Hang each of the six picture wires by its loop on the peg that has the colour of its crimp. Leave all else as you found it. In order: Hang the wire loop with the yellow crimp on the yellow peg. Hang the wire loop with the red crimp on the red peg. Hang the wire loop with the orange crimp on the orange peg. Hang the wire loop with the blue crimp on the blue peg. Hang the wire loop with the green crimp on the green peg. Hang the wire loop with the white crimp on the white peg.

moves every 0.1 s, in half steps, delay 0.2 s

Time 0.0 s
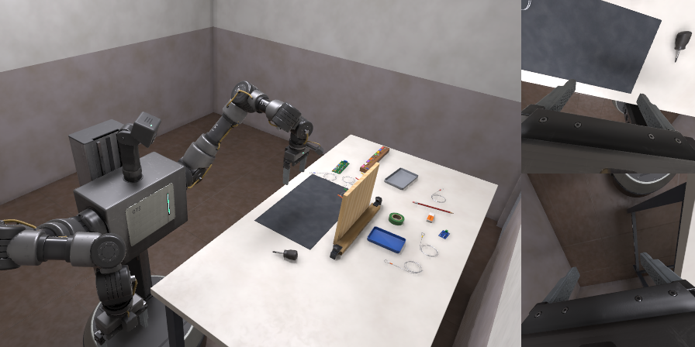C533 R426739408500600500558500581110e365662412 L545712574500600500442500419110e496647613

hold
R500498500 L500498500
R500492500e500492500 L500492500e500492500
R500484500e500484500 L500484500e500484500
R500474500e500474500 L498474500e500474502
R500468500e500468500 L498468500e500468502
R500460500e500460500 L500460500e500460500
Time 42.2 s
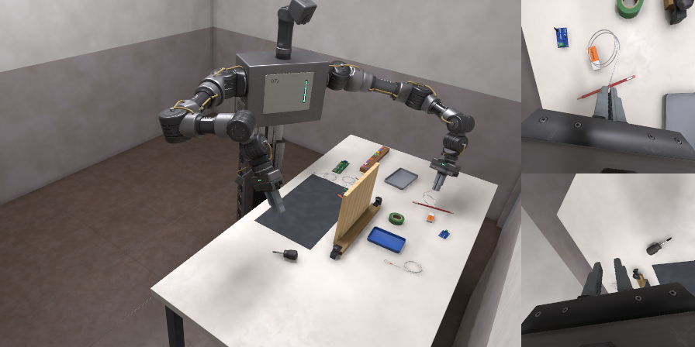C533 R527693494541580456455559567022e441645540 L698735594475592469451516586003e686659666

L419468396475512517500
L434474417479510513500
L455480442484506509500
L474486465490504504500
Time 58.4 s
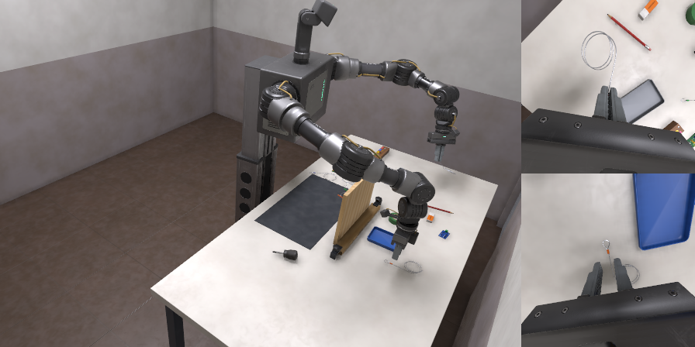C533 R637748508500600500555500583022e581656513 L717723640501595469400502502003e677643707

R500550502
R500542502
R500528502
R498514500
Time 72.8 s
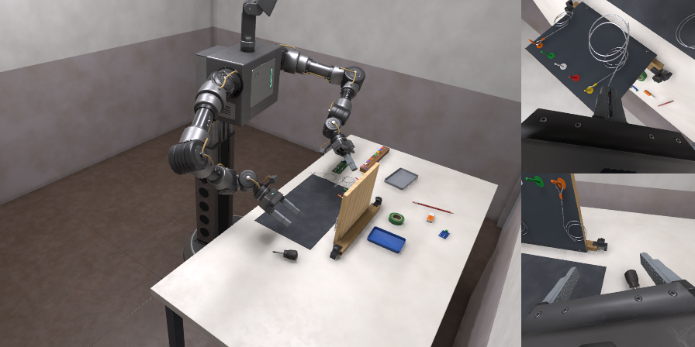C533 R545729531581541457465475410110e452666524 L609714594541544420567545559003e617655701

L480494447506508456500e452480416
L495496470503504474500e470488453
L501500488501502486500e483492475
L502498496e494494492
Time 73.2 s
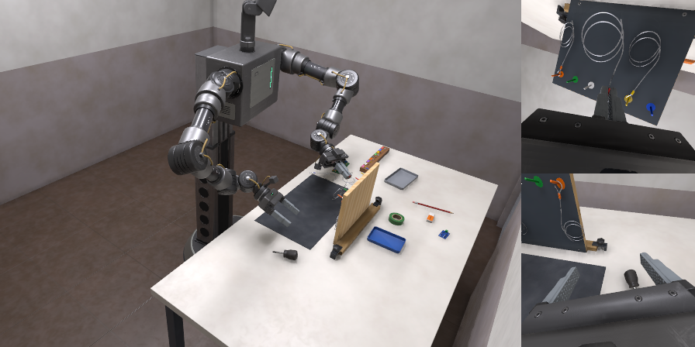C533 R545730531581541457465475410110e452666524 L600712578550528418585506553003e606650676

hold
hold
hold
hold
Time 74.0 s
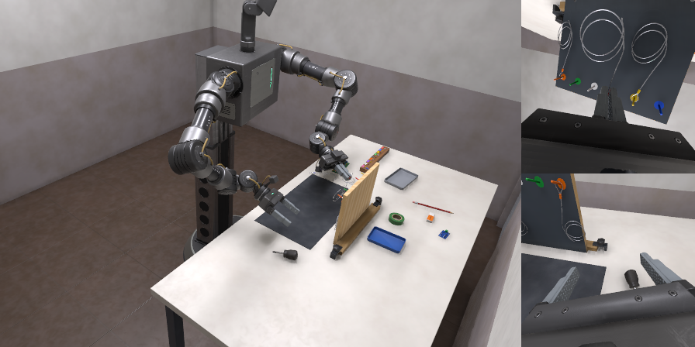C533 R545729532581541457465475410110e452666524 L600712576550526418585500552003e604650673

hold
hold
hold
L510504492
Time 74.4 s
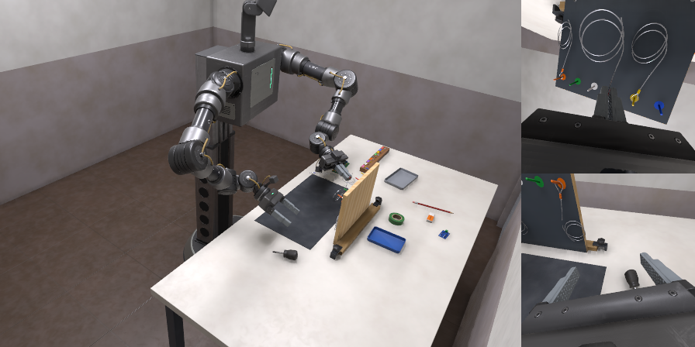C533 R545730532581541457465475410110e452666524 L600712576550526418585500552003e604650673

L519508485
L527510481
L527510481
L525510483
L521510485e498520502
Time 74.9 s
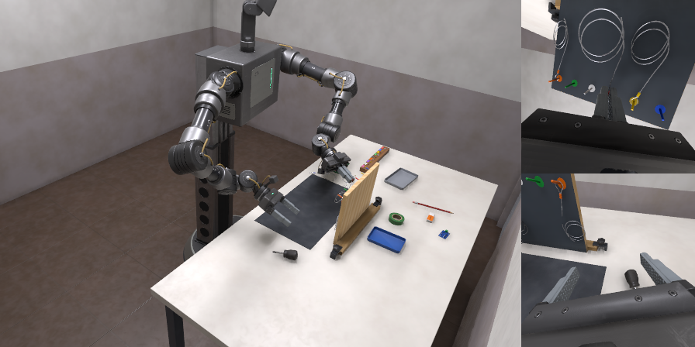C533 R545730532581541457465475410110e452666524 L604713573551526418585500552003e604651673

L512508491e500522506
L506508498500500500519e502522508
hold
hold
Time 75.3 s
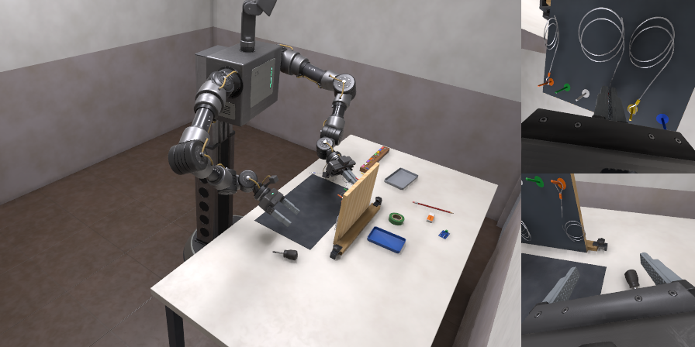C533 R545729532581541457465475410110e452666524 L608715570551526418585500552003e603655673

hold
hold
L500500500
hold
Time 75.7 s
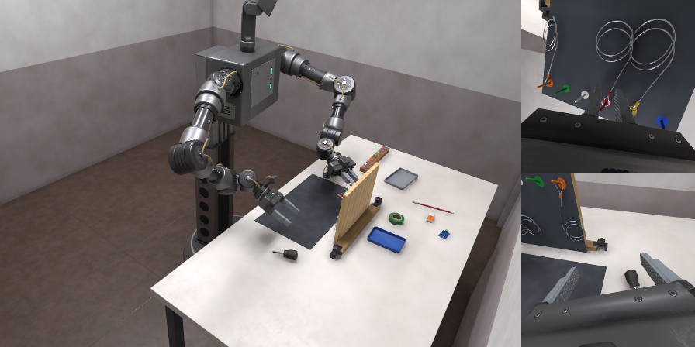C533 R545730532581541457465475410110e452666524 L608716570550526418585500552022e603656674

hold
hold
hold
hold
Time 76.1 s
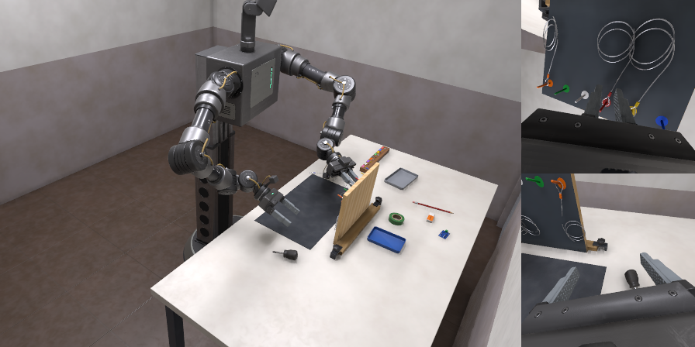C533 R545730532581541457465475410110e452666524 L608716570551526418585500552022e603656674

hold
L496498502
L483494515
L465490530504502498500
L454498550525508485500
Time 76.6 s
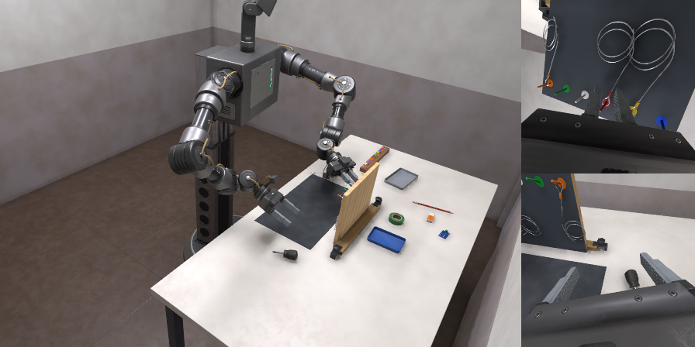C533 R545730532581541457465475410110e452666524 L608716570550526418585500552022e603656674

L451510568547516472500
L456530594566528463500
L463546616576538460500
L470554632580546462500
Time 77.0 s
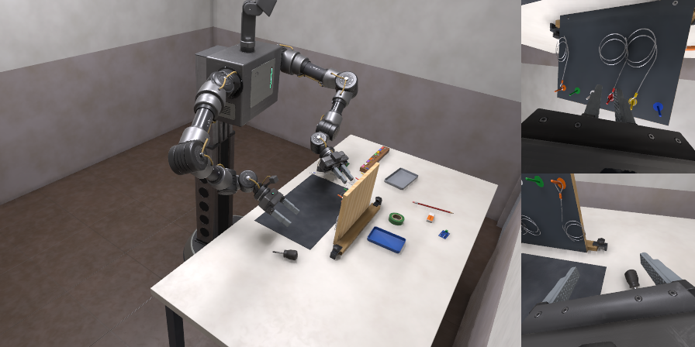C533 R545730532581541457465475410110e452666524 L600716579549534420587485547022e606652677

L472558637579550466500e517456523
L476558641579556470500e511442514
L477558645579560474500e506442510
L479556645575566481500e509446516
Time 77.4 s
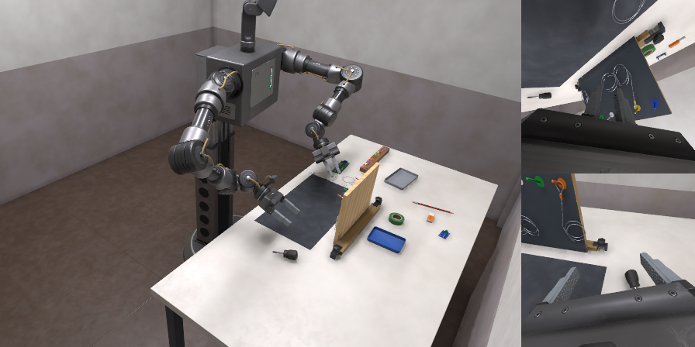C533 R545729532581541457465475410110e452666524 L593725604539561431586448502022e612646686

L479552643573568487500e511470524
L478550639572572493500e514490537
L478546629568574499500e513502529
L481542609560574507500e515516529
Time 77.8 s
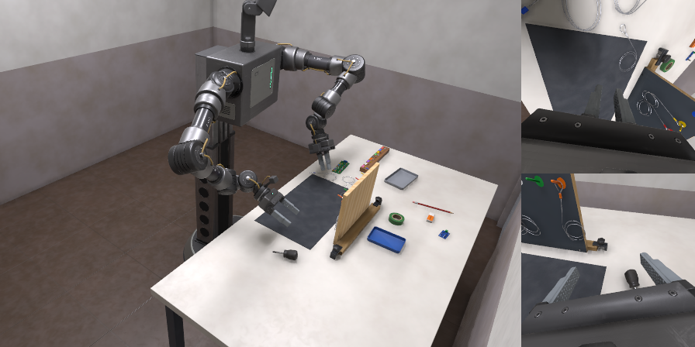C533 R545730532581541457465475410110e452666524 L588736632525586455564451441022e614637689

L482536589555568511500e507516514
L487528561541554512500e500510498
L492520534529538511500
L497512514518522509500
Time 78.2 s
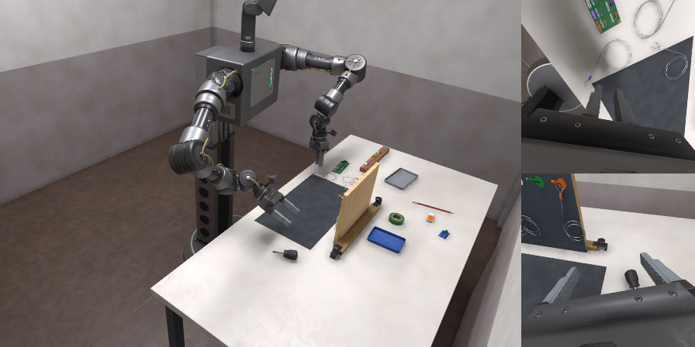C533 R545729532581541457465475410110e452666524 L584745654508599486525485404022e617639695

L498506506510512506500
hold
L500502502
hold
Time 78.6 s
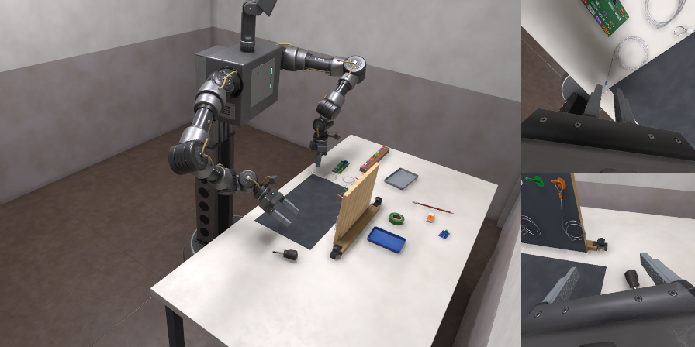C533 R545730532581541457465475410110e452666524 L583748659500600500506500400022e616639693

hold
hold
L500522502
L500542504500502500500
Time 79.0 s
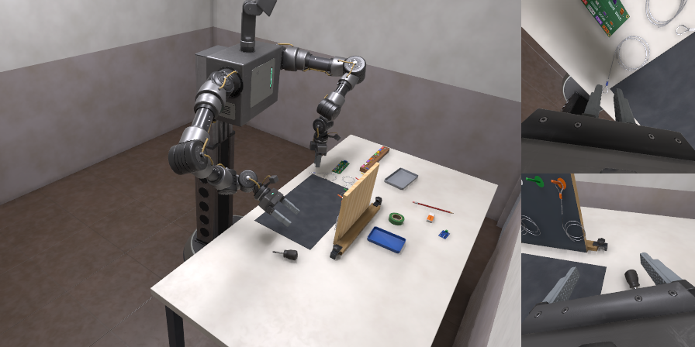C533 R545730532581541457465475410110e452666524 L583748659500600500506500400022e616640693

L500554504
L502548502e500550508
L500534502e501546512
L500520502e503532514
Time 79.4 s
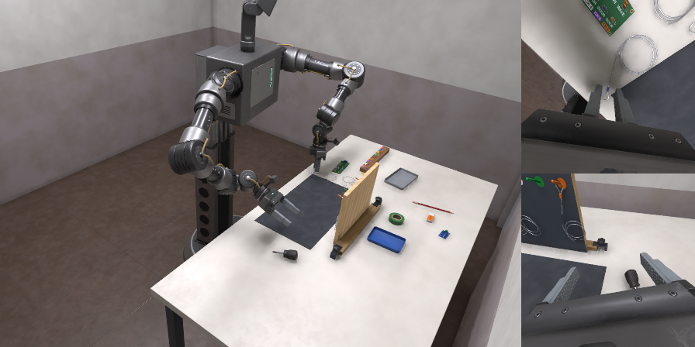C533 R545730532581541457465475410110e452666524 L583757659500600500505500400022e615648693

Le500516506
L500504500
hold
L500504500500500500478
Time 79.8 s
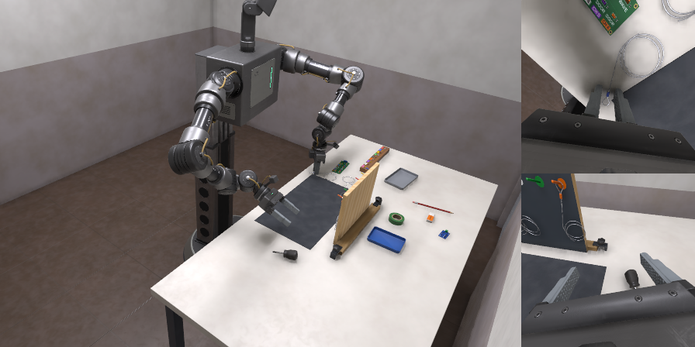C533 R545729532581541457465475410110e452666524 L583759659500600500505500400022e616652695

hold
hold
hold
hold
hold
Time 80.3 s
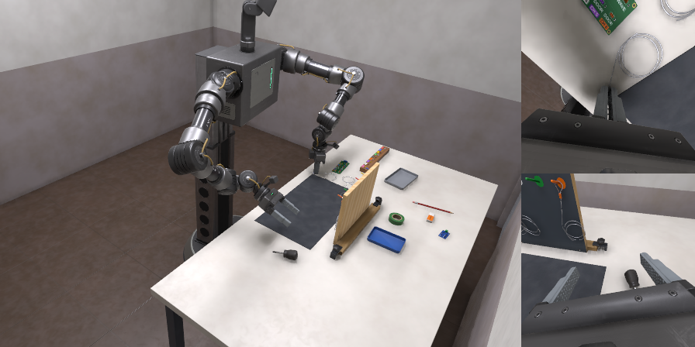C533 R545730531581541457465475410110e452666524 L583759659500600500505500400004e616652695

L500480504
L500456502500496500500
L506436490486482495500
L513434475469466489500
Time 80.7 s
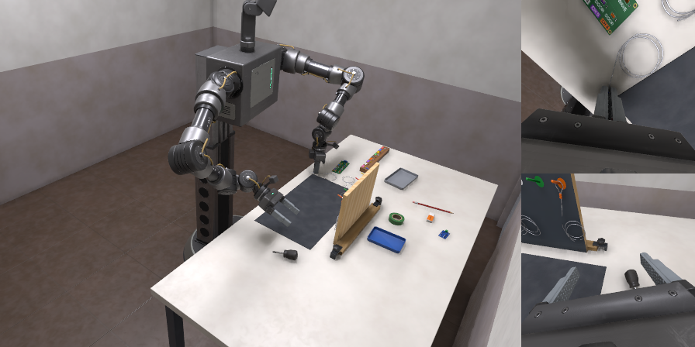C533 R545730532581541457465475410110e452666524 L583757659500600500505499400003e616649696

L526432451451448488500
L539432426440436491500
L550430404432430497500
L557428389428428503500
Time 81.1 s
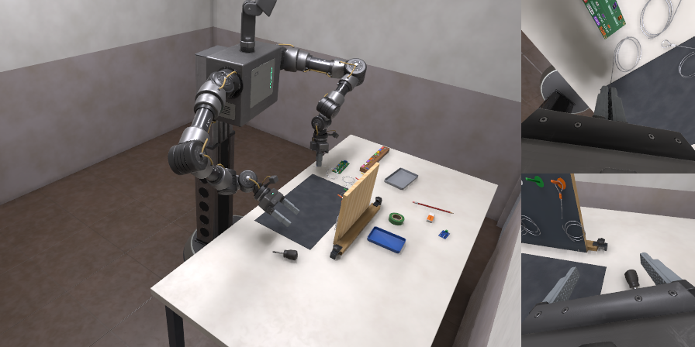C533 R545729532581541457465475410110e452666524 L585745654508598482525481405003e619644702

L560430379426430511500e510538548
L560432377427432519500e502552536
L560434377425434525500e497566528
L557436379425436529500e491584516
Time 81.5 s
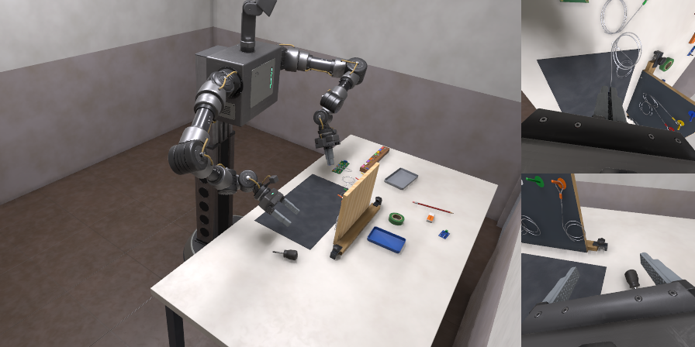C533 R545729532581541457465475410110e452666524 L597730630526578444568444453003e621650713

L555440387423438534500e482594505
L547448400424444540500e478590493
L538460422426452541500
L529470441432462539500
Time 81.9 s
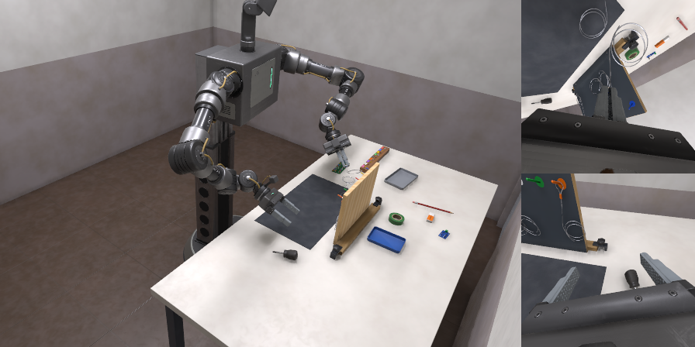C533 R545730532581541457465475410110e452666524 L609718607541552425587453516003e618666714

L520482465443472533500
L513490481459482524500
L506496492475490515500
L502498496486496507500
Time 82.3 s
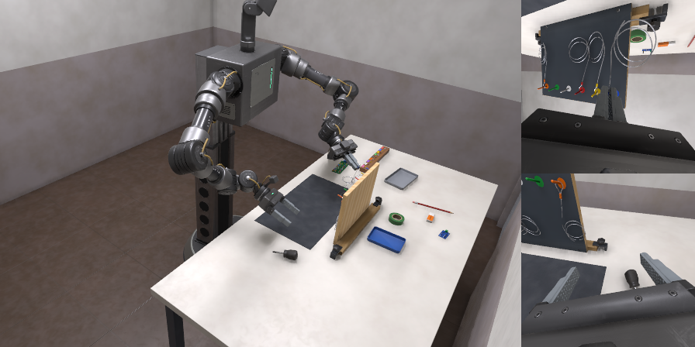C533 R545730532581541457465475410110e452666524 L614712597549532419587487548003e614676711

L500500498494500502500
hold
hold
hold
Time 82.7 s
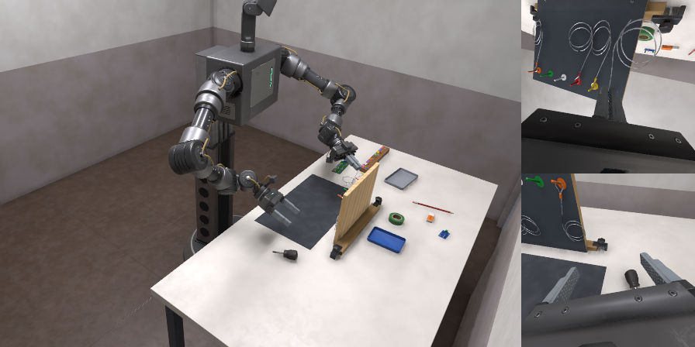C533 R545730532581541457465475410110e452666524 L615712596551526418585500552003e612680711

hold
hold
hold
hold
